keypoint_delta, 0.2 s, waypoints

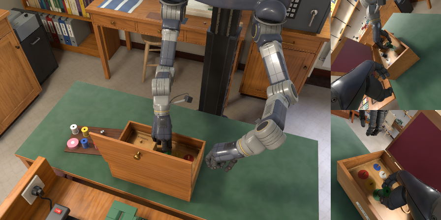R -9 912 630, 0 100 0, 2 0 -100, 22, tips 14 29 125, 24 65 125, 7 66 126, -10 43 56, -22 42 51. L 178 853 493, -7 98 -19, 93 0 -35, 30, tips 15 -24 124, 24 -70 126, 6 -69 125, -10 -40 66, -22 -39 60. Base. Camera 1040, -1 75 67, 100 2 0

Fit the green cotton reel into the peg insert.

R500505500500499486500499515t501509498i499496499m500494499r501499500l500500500 L500500501505499498496499501t500500500m500501500r500500500l500500500 B500500500
